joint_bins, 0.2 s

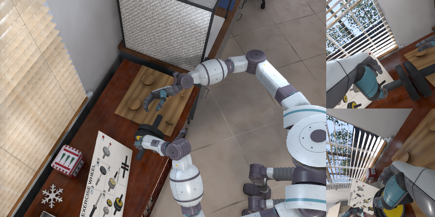R joints 96 61 -65 97 118 -20 74, 877 -211 179, 21 98 8, 84 -14 -52, 54, tips 21 21 153, 34 95 154, 9 96 154. L joints 99 26 -46 106 34 -91 45, 847 29 205, 20 -6 -98, -97 13 -21, 54, tips 21 -21 154, 30 -95 155, 5 -95 155. Torso joints 284. Base. Camera 710 510 1599, 7 -46 -89, -98 -18 2

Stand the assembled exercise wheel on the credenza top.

130 128 129 127 128 125 130 116 128 128 128 128 128 128 128 128 128 128 129 129 129 129 127 128 117 128 128 128 128 128 128 128 128 128 128 128 128 128
